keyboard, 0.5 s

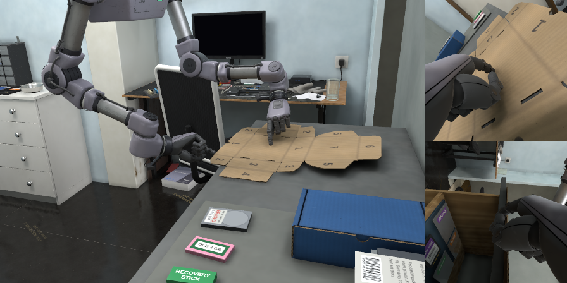R -38 478 1125, 83 52 -20, 35 -21 91, 0, tips 33 78 94, 26 110 121, 5 40 64, -11 37 58, -27 36 55. L 206 456 1237, 13 98 -18, 31 14 94, 0, tips 33 -78 94, 27 -115 119, 5 -40 64, -11 -38 59, -27 -36 54. Base. Camera 1297, -2 34 94, 100 5 0

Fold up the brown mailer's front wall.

R> d28 r2 s12 L> index -1 5 2
